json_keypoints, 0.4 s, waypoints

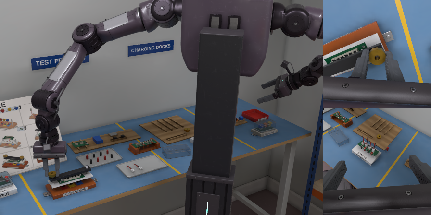R 347 -154 280, 21 83 -52, 97 -10 22, 110. L -201 574 87, 0 -1 -100, -29 96 -1, 27. Base. Camera -1461 -111 922, 90 20 -38, 23 -97 2
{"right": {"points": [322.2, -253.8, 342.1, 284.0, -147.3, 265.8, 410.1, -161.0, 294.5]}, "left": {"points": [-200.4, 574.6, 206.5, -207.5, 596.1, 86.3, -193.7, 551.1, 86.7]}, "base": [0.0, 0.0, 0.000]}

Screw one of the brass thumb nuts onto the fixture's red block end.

{"right": {"points": [321.9, -253.5, 342.2, 283.8, -147.0, 266.0, 409.8, -160.6, 294.6]}, "left": {"points": [-200.4, 575.7, 205.3, -189.9, 591.2, 85.2, -210.1, 558.0, 85.4]}}
